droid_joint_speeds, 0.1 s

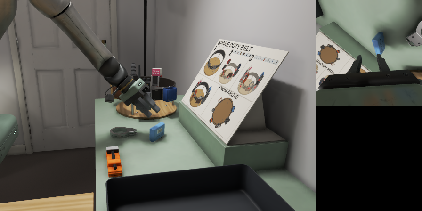R joints 29 35 42 117 -110 34 58, 639 -3 109, 67 -19 -72, -41 71 -57, 44. Torso joints 521. Camera 448 -888 434, 22 92 -32, 97 -23 2

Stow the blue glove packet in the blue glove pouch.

[0.42, 0.07, 0.29, 0.06, -0.12, -0.27, 1.18, 0.60, -0.001]
